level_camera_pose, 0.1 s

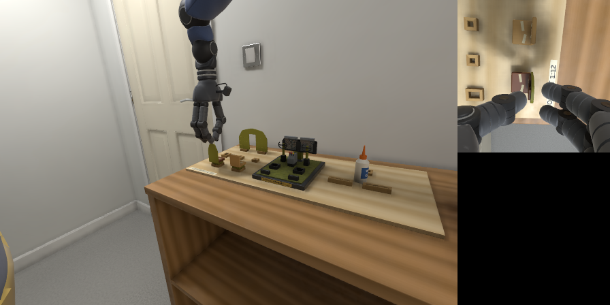R -70 155 685, -2 100 -4, -60 -4 -80, 16, tips 0 -20 177, 15 19 178, -15 18 178. Base. Camera 277, -2 30 95, 100 7 0
R482539421498600496440496420016t500500500i500500500m500500500 B500500500

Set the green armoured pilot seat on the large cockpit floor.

R483541422497600497440496420022t500496499i500504500m500504500
